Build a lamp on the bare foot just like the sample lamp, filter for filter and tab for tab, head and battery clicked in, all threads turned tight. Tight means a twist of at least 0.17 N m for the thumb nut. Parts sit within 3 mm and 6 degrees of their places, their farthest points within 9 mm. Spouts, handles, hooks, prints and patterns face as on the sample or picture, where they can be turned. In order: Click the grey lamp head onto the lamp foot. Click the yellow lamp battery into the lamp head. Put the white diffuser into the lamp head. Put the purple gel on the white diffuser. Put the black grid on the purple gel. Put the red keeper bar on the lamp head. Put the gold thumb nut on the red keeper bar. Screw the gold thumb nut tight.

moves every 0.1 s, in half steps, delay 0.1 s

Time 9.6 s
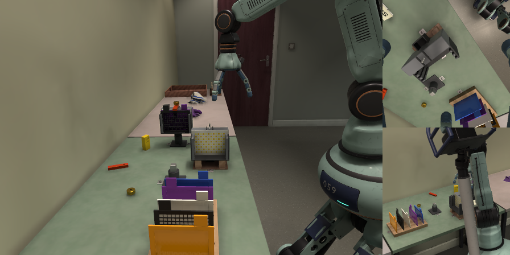C518 R534541481501600500531500405142t500418647i571541647m429541647e604450439

hold
R500488500
R500472500
R500464500
R500468500
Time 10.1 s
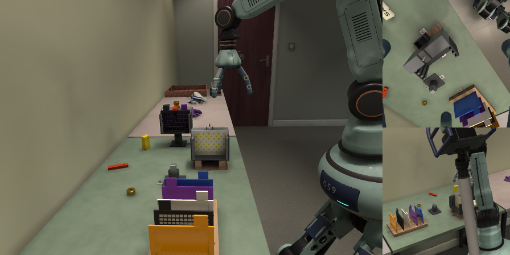C518 R533537481501600500531500405142t500418647i571541647m429541647e605450439

R500480500
hold
hold
hold
R500494500
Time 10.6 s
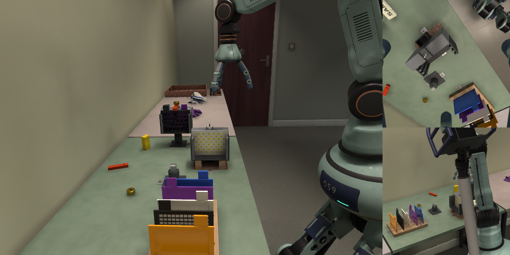C518 R533534481501600500531500405142t500418647i571541647m429541647e606449438

R500480500e500482500
R500464500e502464500
R496454499e502454500
R498456500e500456502
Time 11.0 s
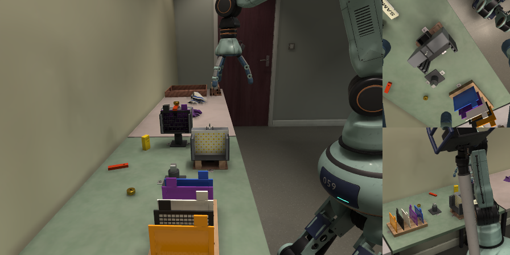C518 R534528481501600500531500405142t500418647i571541647m429541647e606446438

R500462500e500456502
R502478500e498462502
hold
hold
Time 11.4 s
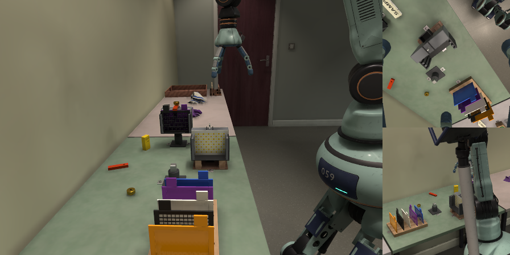C518 R533521481501600500531500405142t500418647i571541647m429541647e606436438

hold
hold
hold
R498500500 B500499500
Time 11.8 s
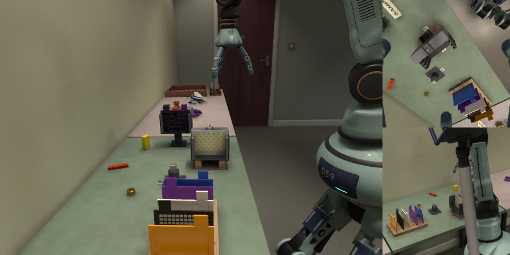C518 R534521481501600500531500405142t500418647i571541647m429541647e606436438

B501495501
B502490501
B503484502
B504479503
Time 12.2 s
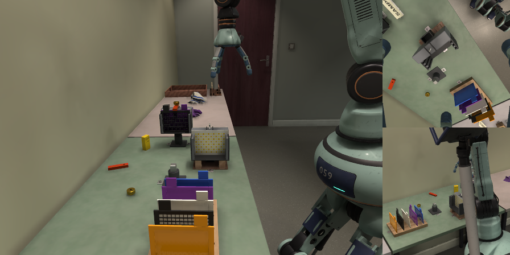C518 R532521483501600500531500405142t500418647i571541647m429541647e605436440

B504474504
B505471504
B506468504
B506466505
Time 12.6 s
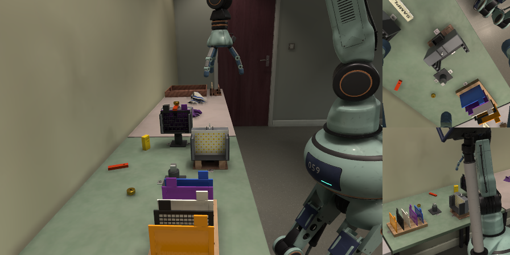C518 R526521493501600500532500405142t500418647i571541647m429541647e600436450

B506465505
B506464505
B506464505
B506467505
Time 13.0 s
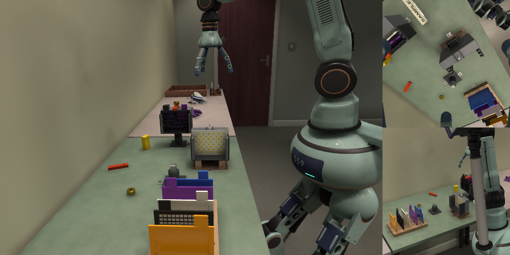C518 R518521505501600500534500406142t500418647i571541647m429541647e592436463

B506470504
B505473504
B504477503
B503481503
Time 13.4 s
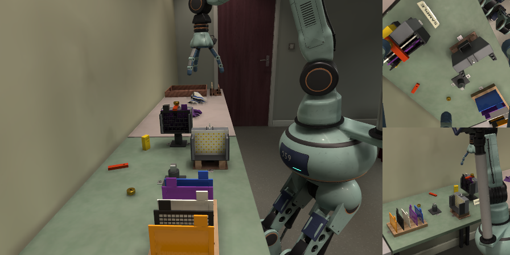C518 R510521516501600500535500406142t500418647i571541647m429541647e585436475

B502486502
B501492501
hold
hold
